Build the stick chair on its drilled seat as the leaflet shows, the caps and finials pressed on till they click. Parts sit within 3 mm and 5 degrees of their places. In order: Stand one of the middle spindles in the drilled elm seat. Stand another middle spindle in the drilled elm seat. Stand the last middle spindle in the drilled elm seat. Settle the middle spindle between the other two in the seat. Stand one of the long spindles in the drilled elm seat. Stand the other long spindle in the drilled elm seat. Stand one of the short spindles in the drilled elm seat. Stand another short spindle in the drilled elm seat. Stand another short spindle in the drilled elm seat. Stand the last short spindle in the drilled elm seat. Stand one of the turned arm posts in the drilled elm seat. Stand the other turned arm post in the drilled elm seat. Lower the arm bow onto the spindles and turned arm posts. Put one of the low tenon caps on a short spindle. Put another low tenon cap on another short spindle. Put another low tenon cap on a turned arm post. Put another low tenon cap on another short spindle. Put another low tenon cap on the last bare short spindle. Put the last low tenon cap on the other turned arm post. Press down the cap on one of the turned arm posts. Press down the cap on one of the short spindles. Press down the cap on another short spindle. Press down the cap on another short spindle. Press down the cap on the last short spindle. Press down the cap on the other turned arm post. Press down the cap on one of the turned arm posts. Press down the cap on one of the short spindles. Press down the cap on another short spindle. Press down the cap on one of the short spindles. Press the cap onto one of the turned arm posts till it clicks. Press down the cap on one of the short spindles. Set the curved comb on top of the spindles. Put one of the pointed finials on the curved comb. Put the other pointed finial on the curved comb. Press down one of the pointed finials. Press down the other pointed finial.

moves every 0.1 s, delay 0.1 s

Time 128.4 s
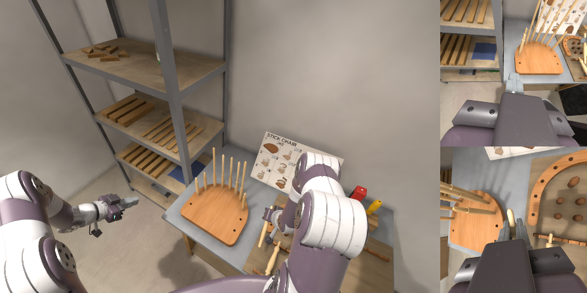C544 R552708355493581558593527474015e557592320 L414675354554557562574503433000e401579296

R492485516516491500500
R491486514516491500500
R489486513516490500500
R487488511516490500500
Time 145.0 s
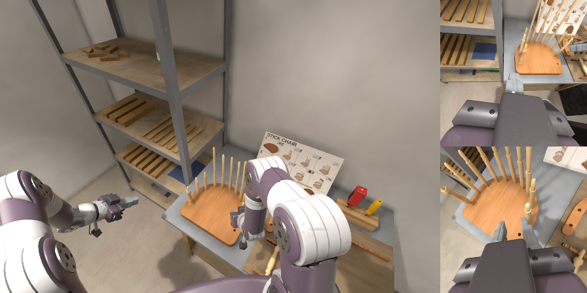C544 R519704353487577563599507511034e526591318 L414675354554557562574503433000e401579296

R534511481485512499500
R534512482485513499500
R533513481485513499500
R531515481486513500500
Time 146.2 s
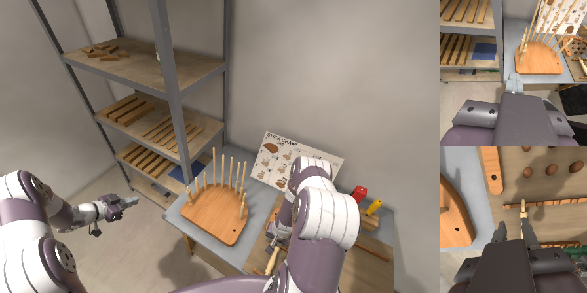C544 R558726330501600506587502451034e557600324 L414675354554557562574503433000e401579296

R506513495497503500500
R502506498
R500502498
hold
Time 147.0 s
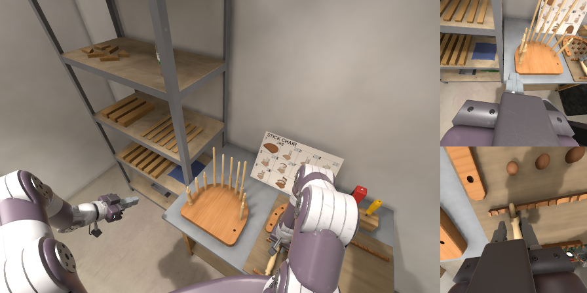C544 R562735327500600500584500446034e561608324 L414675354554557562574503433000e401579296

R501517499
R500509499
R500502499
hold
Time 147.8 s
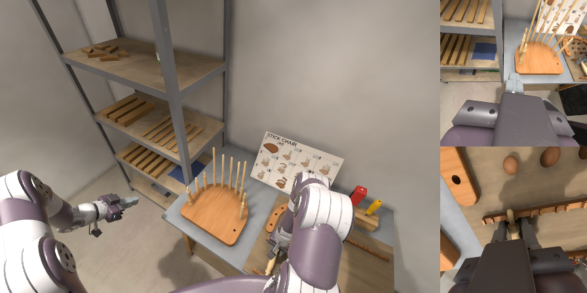C544 R562743327500600500584500446033e562616325 L414675354554557562574503433000e401579296

hold
R500498500
R500491500
R500483500501500500500
R500474503504499501500
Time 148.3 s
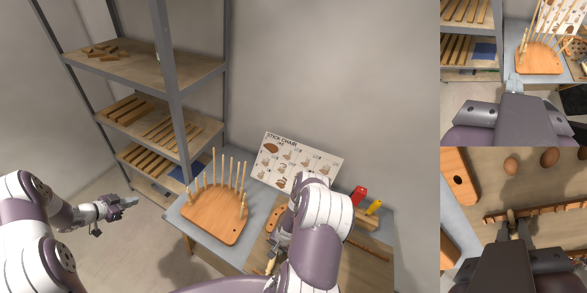C544 R562741327500600500584500446021e561614325 L414675354554557562574503433000e401579296

R501468508507498501500
R501468515512497501500
R499470520515496501500
R498472522517494501500
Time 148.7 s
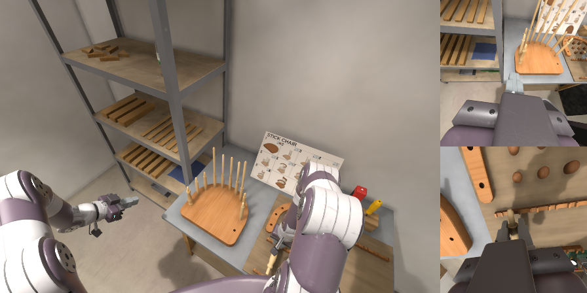C544 R563728331500599511586506449021e562602323 L414675354554557562574503433000e401579296

R496475522518493502500
R494476521517492502500
R492477519517492502500
R490479518517491502500
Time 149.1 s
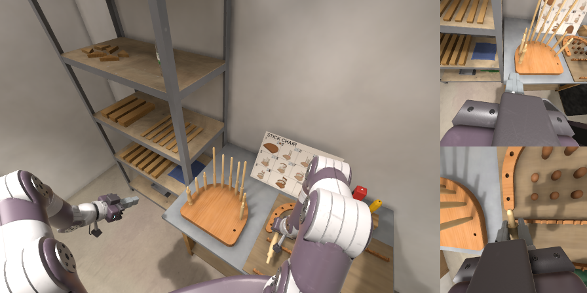C544 R561717341496593536590519461021e563594319 L414675354554557562574503433000e401579296

R488480517516490502500
R487482515516490502500
R486483514516490502500
R485484512516489502500
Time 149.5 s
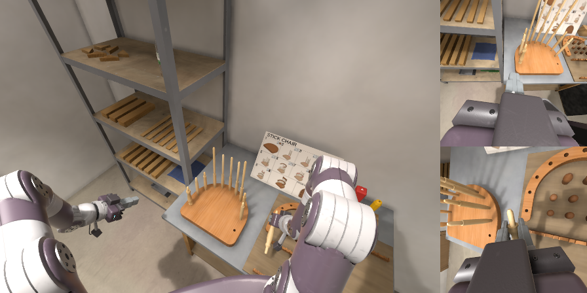C544 R556708349488582556594528479021e564592317 L414675354554557562574503433000e401579296

R483485510516489502500
R482485509516489502500
R482486508515488502500
R482488506515488502500
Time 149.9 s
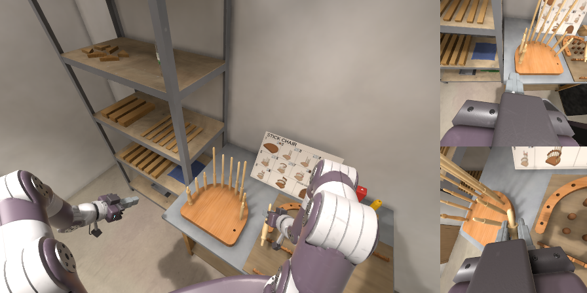C544 R549702355476567571595532502021e565594316 L414675354554557562574503433000e401579296

R482489504515488502500
R481489502515488502500
R481490501514488502500
R481491499514488502500
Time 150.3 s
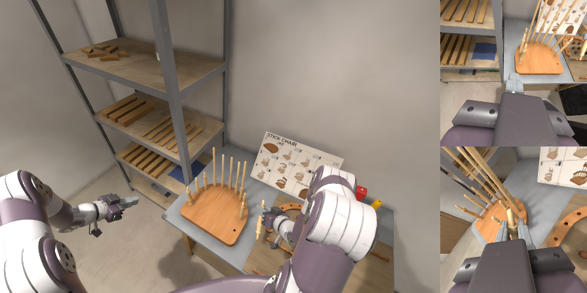C544 R541697357461550578591532525021e566600316 L414675354554557562574503433000e401579296

R481492498515487502500
R481494496514487502500
R481495495514487502500
R481496493514488502500
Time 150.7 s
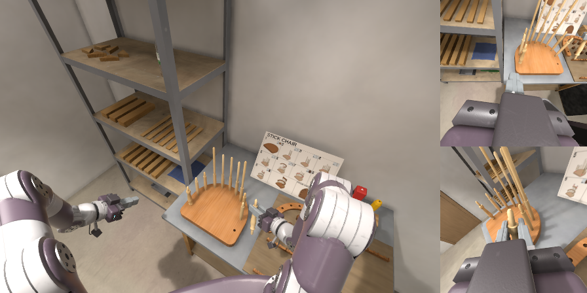C544 R532694357446532578584526548021e567607316 L414675354554557562574503433000e401579296

R482497491514488501500
R483499489514487501500
R484501487514488501500
R485502485514489501500
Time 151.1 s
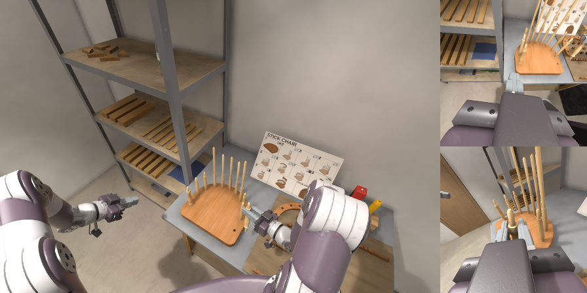C544 R524693354431515571572515568021e567616316 L414675354554557562574503433000e401579296

R486504486513489501500
R483507494509492501500
R480510503506495501500
R485510505
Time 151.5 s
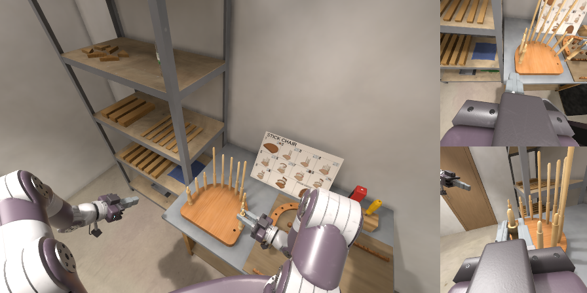C544 R517695350421501561561502579021e565626317 L414675354554557562574503433000e401579296

R492508503
R497504502
hold
R501500499
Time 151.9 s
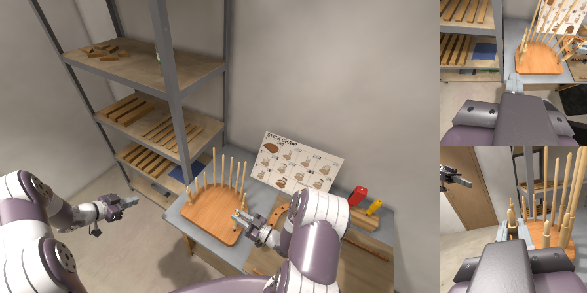C544 R513698352419500559559500581021e561631318 L414675354554557562574503433000e401579296

hold
R500500499
R500503500
R500506500
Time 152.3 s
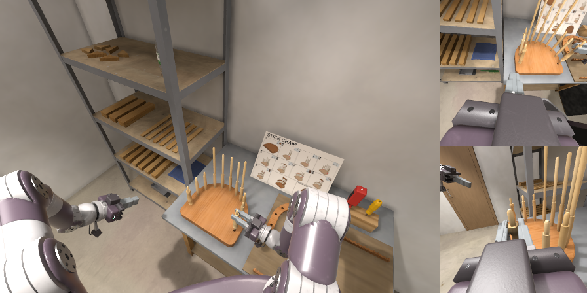C544 R512699352419500559559500581021e561631318 L414675354554557562574503433000e401579296

R500508500500500499500
R500510499
R500512499
R500514499
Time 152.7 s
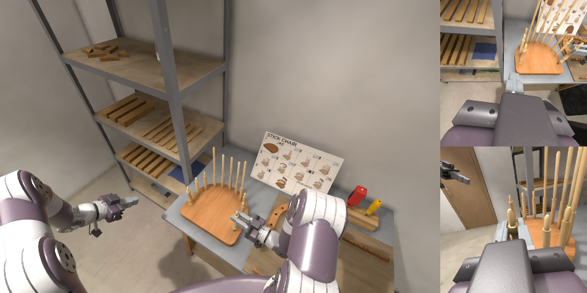C544 R512702352419500559559500581021e560634318 L414675354554557562574503433000e401579296

R500513499
R501510499
R501505499
R500501499
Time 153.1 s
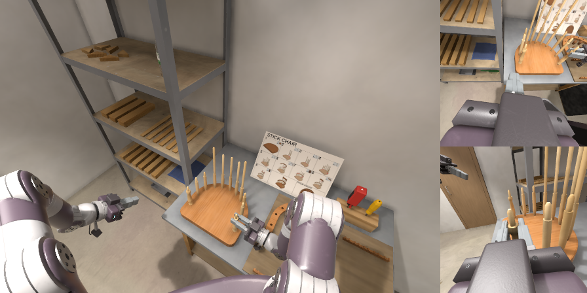C544 R512708352419500559559500581021e560640317 L414675354554557562574503433000e401579296

R500501499
hold
R500501499499500500533
hold
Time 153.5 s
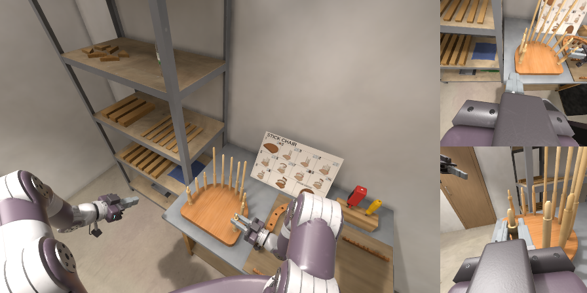C544 R512709352419500559559500581021e560640317 L414675355554557562574503433000e401579297

R500501499
hold
hold
Re503500507 Le500500501
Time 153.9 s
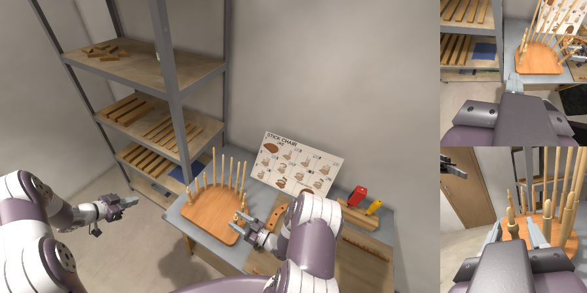C544 R512709352419501559559500581054e560641317 L414675354554557562574503433000e401579296

Re505501514 Le500500502
hold
hold
hold
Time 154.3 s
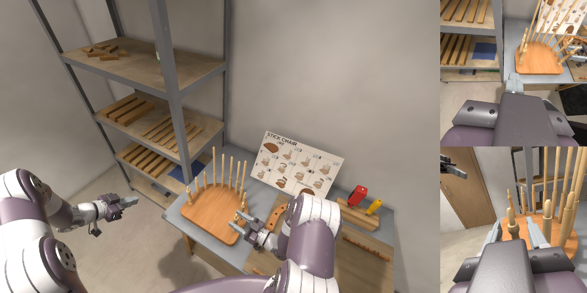C544 R512708352420501559559500580054e561640320 L414674354554557562574503433000e401578296

hold
hold
R503499497
R509499493
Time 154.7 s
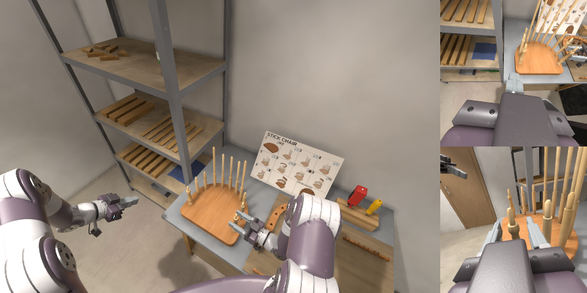C544 R512708352419501559559500581054e561640320 L414674354554557562574503433000e401578296

R515497492499501499500
R520494496498503498500
R521491505495506497500
R519489517492510495500
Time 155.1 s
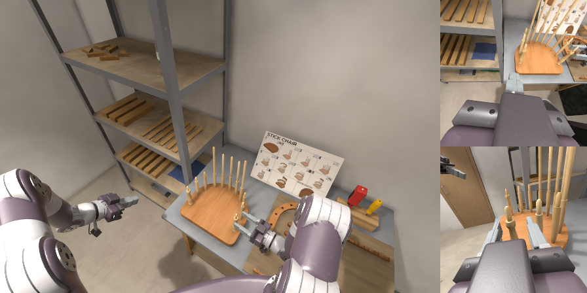C544 R520707350422504562562501578054e567637318 L414674354554557562574503433000e401578296

R518488524491512494500
R519488525490513494500
R522490522490514494500
R526492519491514494500e509472522
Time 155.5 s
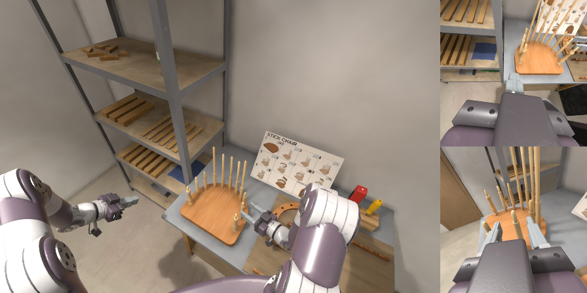C544 R528702360436521574576506565054e569624320 L414674354554557562574503433000e401578296

R528493516491513494500e519476536
R529495514490513494500
R531497512490514494500
R531497509490514494500
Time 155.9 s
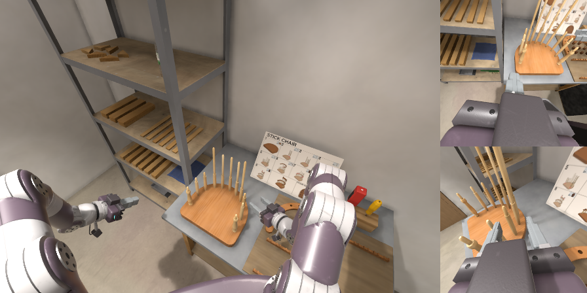C544 R541701367454538580588507547054e573613329 L414675354554557562574503433000e400579296

R532497506490513494500
R533499504490513494500
R534501503489513493500
R535502502488513493500
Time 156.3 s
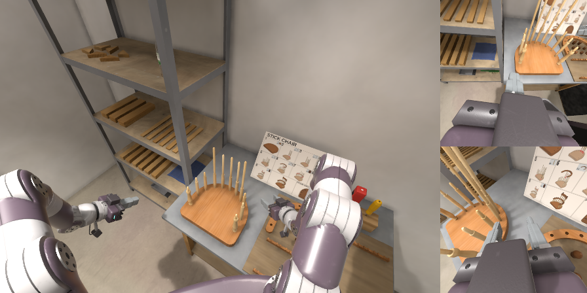C544 R556700370475554580596505527054e575602329 L414675354554557562574503433000e401579297

R536503500488513494500
R536504497488513494500
R537504494488512494500
R538505492487512494500
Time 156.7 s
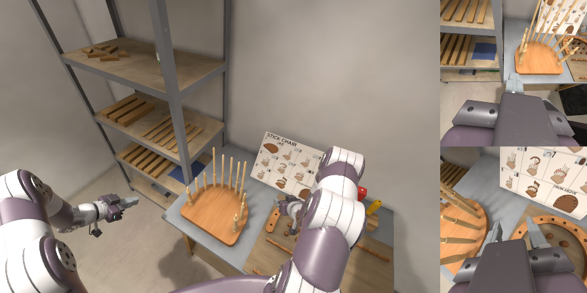C544 R571702369495569572600499508054e575594327 L414675354554557562574503433000e401579297

R538506491487512494500
R538507489486511494500
R539508487486511494500
R539510485486511495500
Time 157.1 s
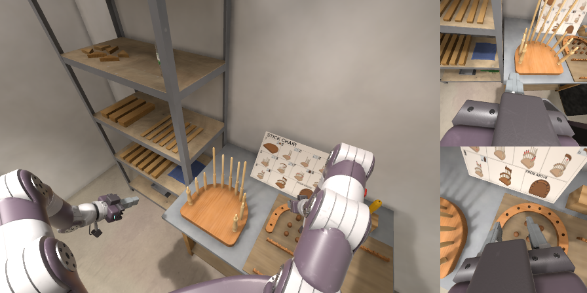C544 R588705365512582556599491492054e577590325 L414675354554557562574503433000e401579297

R539512482485510496500
R540515479484509497500
R540517478484508500500
R539521476485506504500
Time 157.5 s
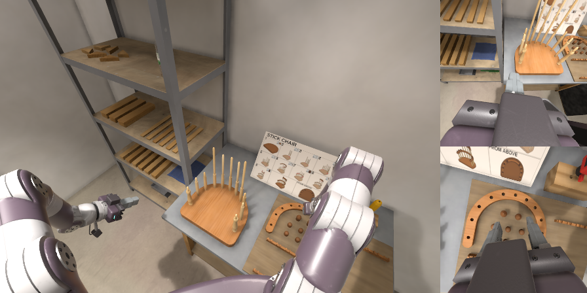C544 R605712356522592534597484481054e582591323 L414675354554557562574503433000e401579297

R537521476487505506500
R529518481490503506500
R522515485493502506500
R521514486495502506500
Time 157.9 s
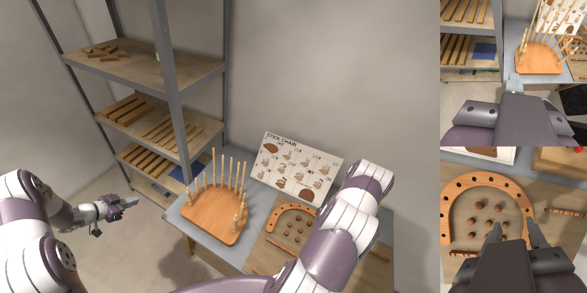C544 R618720348514598515597489477054e590599320 L414675354554557562574503433000e400579297

R521519485495502506500
R524525483494502507500
R520524487495502506500
R510517493497501503500
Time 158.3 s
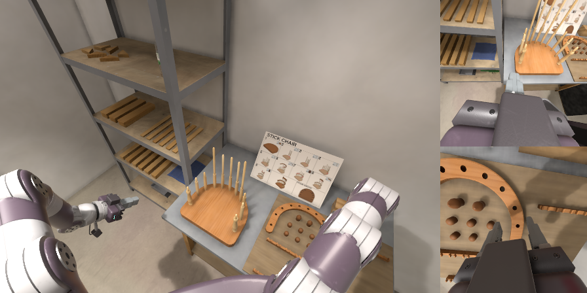C544 R628730341503600507597498474054e597612315 L414675354554557562574503433000e401579297

R503509497499500501500
hold
R499499499
hold
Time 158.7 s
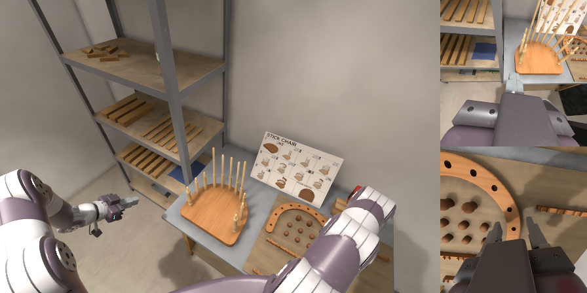C544 R630734340501600505597500474054e599619313 L414675354554557562574503433000e400579297

hold
R500503499
R499508500
R499512500
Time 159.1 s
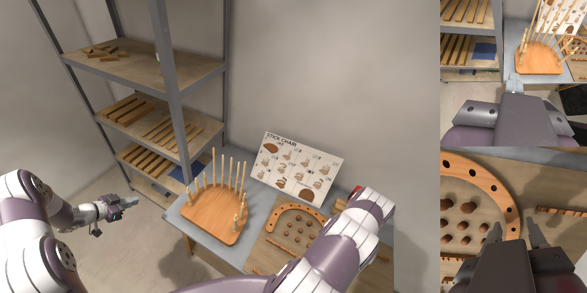C544 R630735340501600505597500474054e599620313 L414675354554557562574503433000e400579297

R499515500
R499515500
R498513500
R498508499
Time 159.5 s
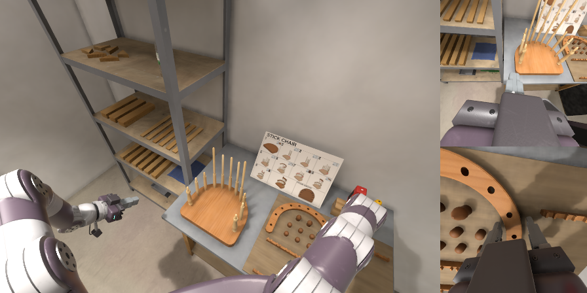C544 R630742341501600505597500474054e598627312 L414675354554557562574503433000e400579297

R499502499
hold
R500499499
hold
R499499499500500500460
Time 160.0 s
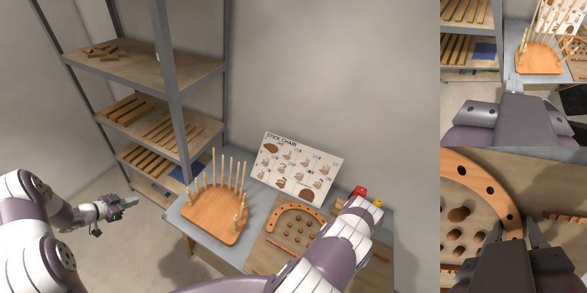C544 R630743341501600505597500474054e597630312 L414675354554557562574503433000e400579297

R499499499500500500460
R499499499500500500460
R500498499500500500490
R500498499500500500490
R500494499500500500490
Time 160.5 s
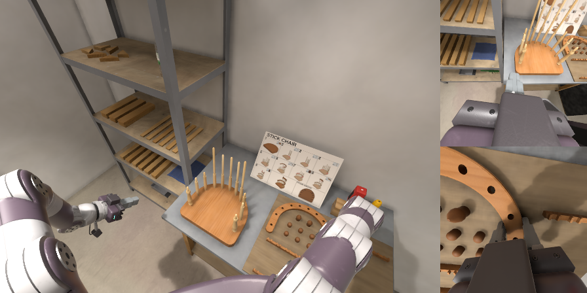C544 R630744341501600505597500474038e597630312 L414675354554557562574503433000e400579297

R500486500
R498474500501500500500
R498461499
R497452499
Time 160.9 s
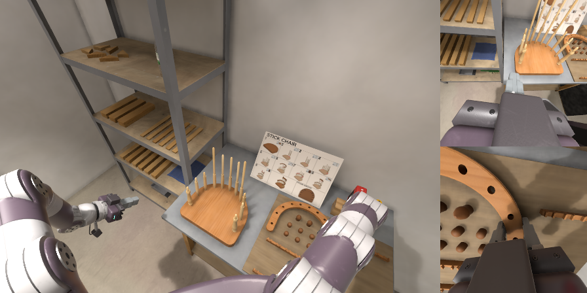C544 R630740341502600504597499474038e598623313 L414675354554558562574503433000e400579296

R496447500
R494446501
R493446501
R491446501
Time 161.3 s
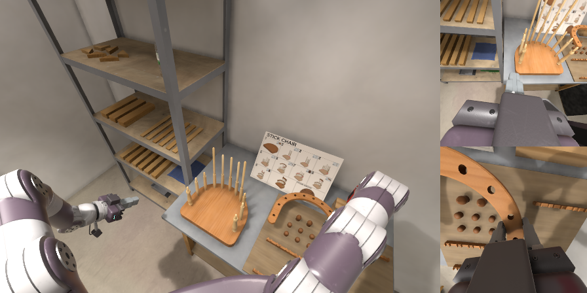C544 R628716341503600505597499475038e597601314 L414675354554557562574503433000e400579297

R489445502
R487446503
R485447503
R481449504
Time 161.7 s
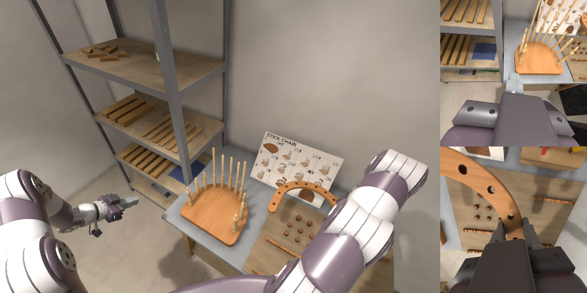C544 R624693343503600505597499474038e591580311 L414675354554557562574503433000e400579297

R478450505
R474452506
R469455507
R465459509
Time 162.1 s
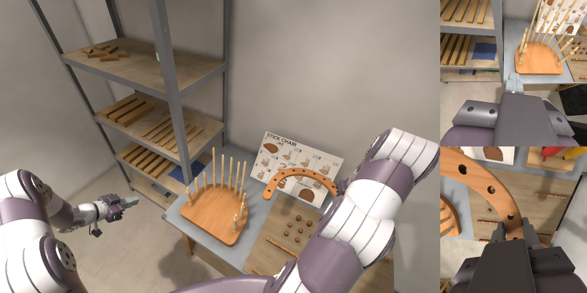C544 R614672345503600505597499474038e580563308 L414675354554557562574503433000e400579297

R461463510
R457469511500500502500
R453474511
R451480512
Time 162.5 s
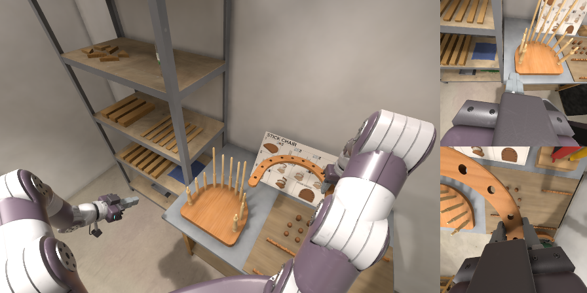C544 R598656350503600505597498474038e567552306 L414675354554557562574503433000e401579297

R450484513
R448489513
R448492513
R448495513
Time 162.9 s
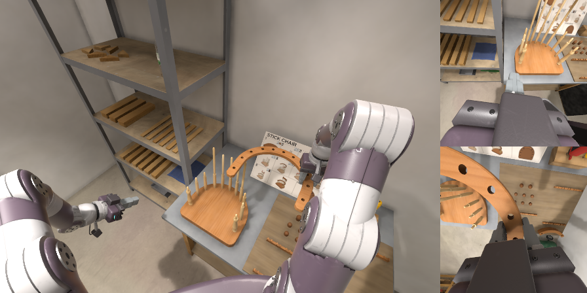C544 R577650356503600504596498474038e554547305 L414675354554557562574503433000e401579297

R447498513
R447501513
R448502513
R452503512
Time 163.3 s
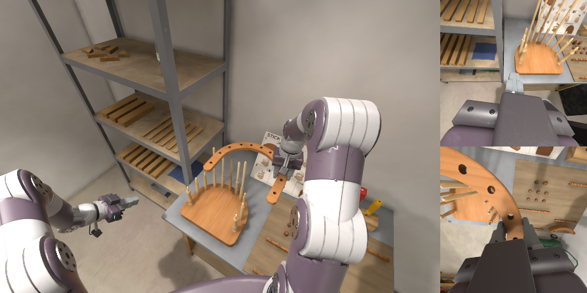C544 R554649362503600504596498474038e544547308 L414675354554557562574503433000e401578297

R458504511
R463504509
R467504508
R474503507501500502500
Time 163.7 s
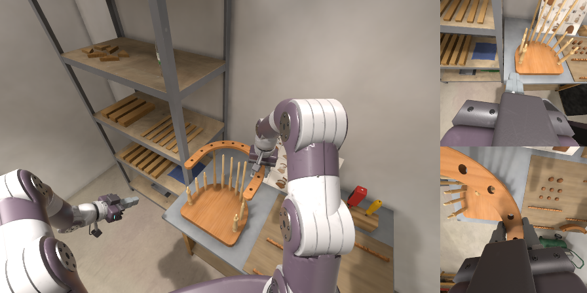C544 R535652368503600504596498474038e535550312 L414675354554557562574503433000e401578296

R482502505
R489500502
hold
hold
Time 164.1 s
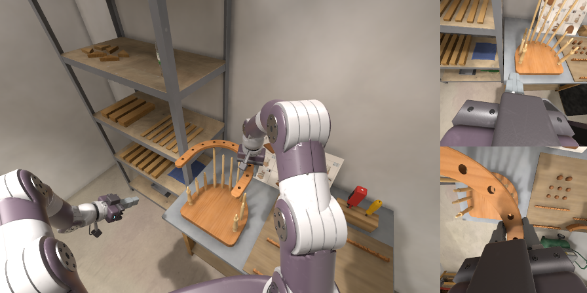C544 R527653370503600504596499474038e532552314 L414675354554557562574503433000e401578296

hold
R501499499501500501500
hold
R501502499
